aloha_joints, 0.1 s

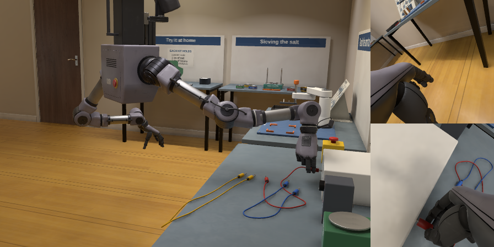R joints 40 48 49 22 -100 113, 445 -728 834, 37 19 -91, -73 -55 -41, 7, tips 13 36 124, 22 60 126, 5 57 125, -12 43 56, -28 39 51. L joints -36 22 128 8 -54 16, 298 335 688, 0 0 -100, -100 1 0, 96, tips 15 12 123, 26 -105 124, 5 -106 125, -16 -106 122, -40 -102 103. Torso joints 356. Base. Camera -749 -1718 1301, 51 83 -20, 85 -52 2
[-0.629, 0.386, 2.232, 0.144, -0.939, 0.279, 1.00, 0.015, 0.012, 0.123, 0.026, -0.105, 0.124, 0.005, -0.106, 0.125, -0.016, -0.106, 0.122, -0.040, -0.102, 0.103, 0.696, 0.831, 0.852, 0.377, -1.747, 1.979, 0.08, 0.013, 0.036, 0.124, 0.022, 0.060, 0.126, 0.005, 0.057, 0.125, -0.012, 0.043, 0.056, -0.028, 0.039, 0.051, 0.356, 0.000, 0.000, 0.000]

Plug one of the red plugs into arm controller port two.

[-0.617, 0.370, 2.231, 0.144, -0.948, 0.265, 1.00, 0.015, 0.012, 0.123, 0.026, -0.105, 0.124, 0.005, -0.106, 0.125, -0.016, -0.106, 0.122, -0.040, -0.102, 0.103, 0.784, 0.811, 0.743, 0.307, -1.700, 1.934, 0.00, 0.017, 0.057, 0.116, 0.021, 0.047, 0.122, 0.005, 0.048, 0.121, -0.012, 0.043, 0.056, -0.027, 0.039, 0.051, 0.356, 0.000, 0.000, 0.000]
